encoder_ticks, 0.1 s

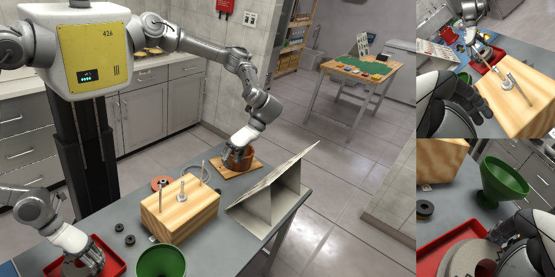R joints 2 58 -54 116 6 -38 48, 428 -272 70, -1 2 -100, 90 43 0, 101, tips 9 -9 133, 25 106 136, 7 110 135, -11 107 131. L joints 45 63 -50 105 106 -68 -60, 560 256 264, 0 0 -100, 17 99 0, 46, tips 13 -20 134, 25 -81 136, 7 -82 135, -11 -43 71. Torso joints 888. Base. Camera 972 -403 865, -53 64 -56, 72 68 10
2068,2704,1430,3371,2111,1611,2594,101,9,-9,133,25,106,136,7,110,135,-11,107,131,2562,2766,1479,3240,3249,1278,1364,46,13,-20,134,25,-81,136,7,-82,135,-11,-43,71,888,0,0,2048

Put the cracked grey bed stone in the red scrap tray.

2070,2703,1429,3371,2110,1605,2593,86,10,45,133,23,78,137,6,93,136,-10,99,132,2562,2767,1479,3240,3249,1279,1364,46,13,-19,134,25,-81,136,7,-81,135,-11,-43,71,888,0,0,2048
